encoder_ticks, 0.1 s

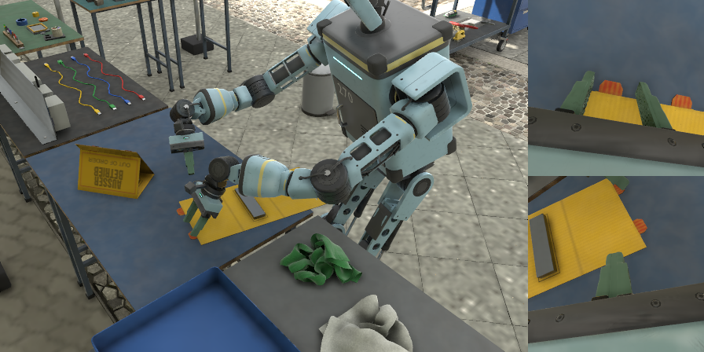R joints 66 18 -31 59 -99 77 -69, 618 -121 883, 11 76 -64, 99 -15 -1, 0. L joints 79 11 -72 62 -149 66 59, 674 90 841, 55 3 -83, 7 -100 1, 56. Torso joints 468. Base. Camera 844 1122 1792, -29 -75 -60, -93 36 0
2793,2254,1697,2716,916,2924,1258,0,2942,2177,1230,2756,354,2799,2714,56,468,0,0,2048

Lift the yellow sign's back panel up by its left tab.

2793,2254,1697,2715,916,2924,1257,0,2930,2170,1215,2722,350,2761,2718,56,469,0,0,2048
